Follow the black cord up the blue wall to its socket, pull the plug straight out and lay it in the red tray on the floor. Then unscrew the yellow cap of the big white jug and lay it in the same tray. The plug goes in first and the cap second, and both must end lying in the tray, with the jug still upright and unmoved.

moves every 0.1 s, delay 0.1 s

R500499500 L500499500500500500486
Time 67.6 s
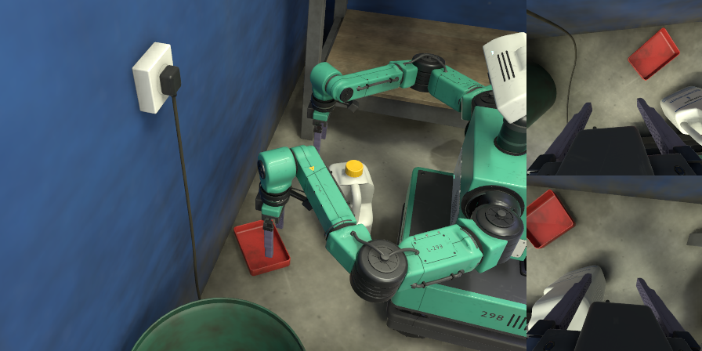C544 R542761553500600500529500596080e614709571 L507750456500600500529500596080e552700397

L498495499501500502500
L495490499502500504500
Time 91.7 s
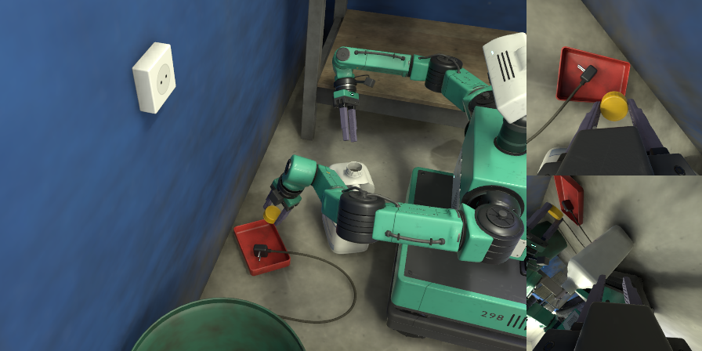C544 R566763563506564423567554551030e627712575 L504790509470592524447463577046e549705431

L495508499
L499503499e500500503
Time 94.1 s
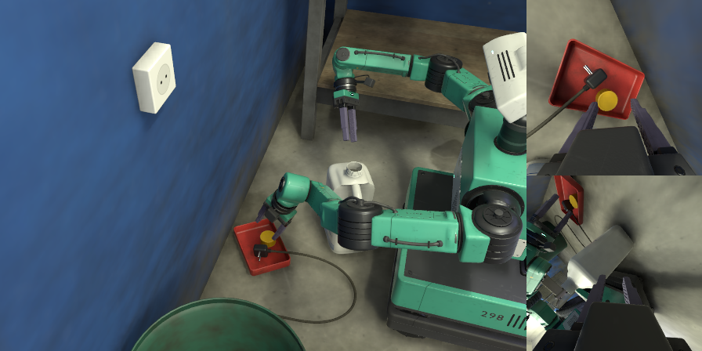C544 R566763563507564423567554551030e627712575 L502793507472593523432464564079e549705431

Re500496500 L501463500e499480493
L500474500
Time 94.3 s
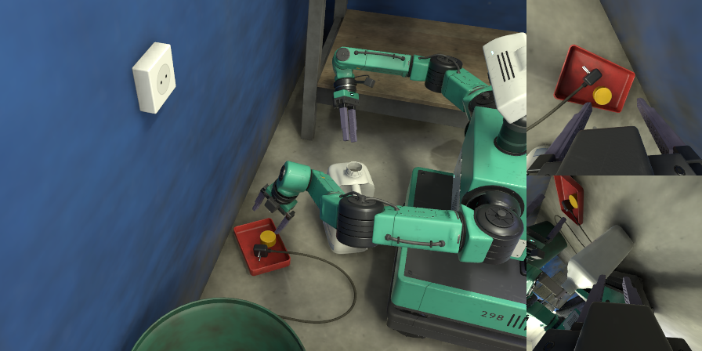C544 R566763563507564423567554551030e627712575 L503785507472593523432464564080e548701429

L500483500
L501493500
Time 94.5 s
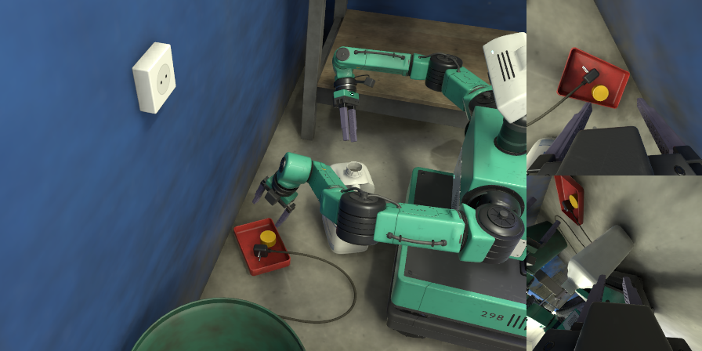C544 R566763563506564423567554551030e627711575 L503780507472593523432464564080e548699429

hold
hold
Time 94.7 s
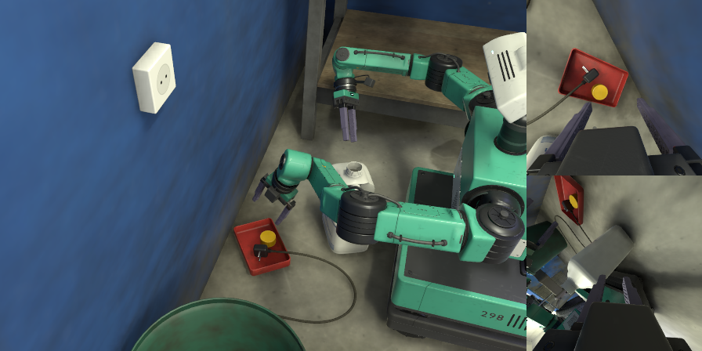C544 R566763563506564423567554551030e627711575 L503779507472593523432464564080e548699429

hold
hold
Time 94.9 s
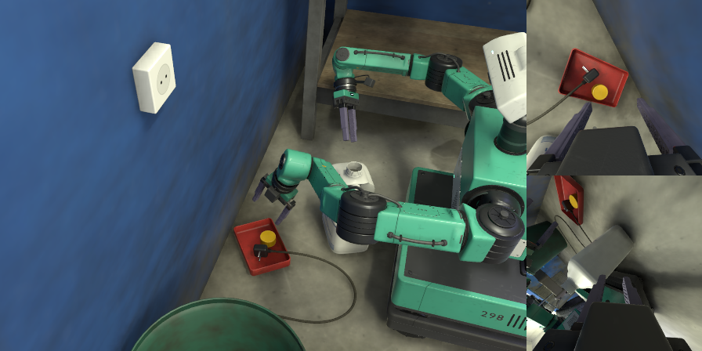C544 R566763563506564423567554551030e627711575 L503779507472593523432464564080e548699429

hold
hold
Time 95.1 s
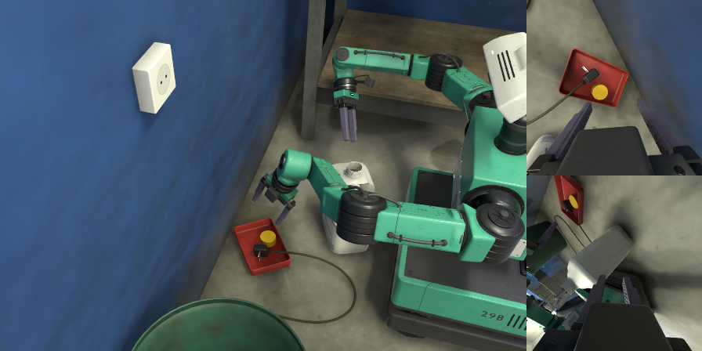C544 R566763563506564423567554551030e627711575 L503779507472593523432464564080e548699429

hold
hold
